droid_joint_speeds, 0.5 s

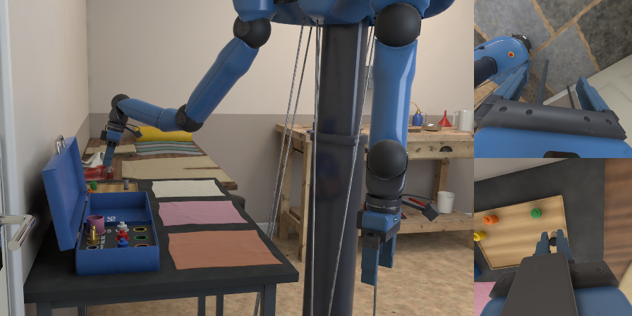R joints 89 33 68 10 -91 -45, 134 -802 101, 18 -17 -97, -68 -74 0, 17. L joints 17 3 108 0 -111 -106, 430 320 72, 0 0 -100, 100 0 0, 94. Torso joints 731. Base. Camera 1352 588 455, -82 -54 -18, -56 83 3

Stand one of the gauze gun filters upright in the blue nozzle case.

[-0.27, -0.34, 0.75, -0.04, -0.37, 0.32, 0.87, 0.00, 0.00, 0.00, 0.00, 0.00, 0.00, 0.00, 0.000, 0.000, 0.000, 0.000]
